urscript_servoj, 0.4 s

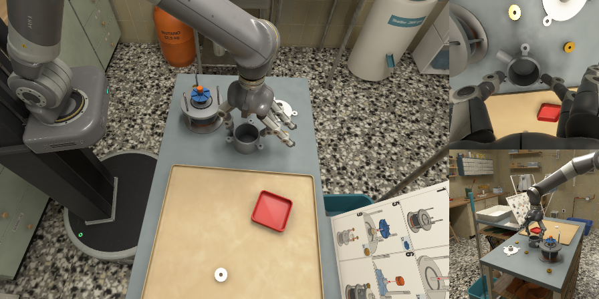R joints 14 25 -3 97 -17 68 -12, 593 -154 945, 0 0 -100, 92 -40 0, 74, tips 0 -52 176, 30 121 160, 0 46 178, -30 124 157. Torso joints 676. Camera 476 -603 1563, 6 53 -85, 99 -14 -2
servoj([0.2356, 0.4376, -0.0581, 1.6888, -0.2972, 1.1926, -0.2176])
rq_move(130)
set_thumb([0.000, -0.052, 0.176])
set_index([0.030, 0.121, 0.160])
set_middle([0.000, 0.046, 0.178])
set_ring([-0.030, 0.124, 0.157])
set_torso([0.676])

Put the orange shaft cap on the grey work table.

servoj([0.2334, 0.3646, -0.0503, 1.6519, -0.3514, 1.3252, -0.3113])
rq_move(184)
set_thumb([0.000, -0.036, 0.176])
set_index([0.030, 0.124, 0.157])
set_middle([0.000, 0.027, 0.178])
set_ring([-0.030, 0.124, 0.158])
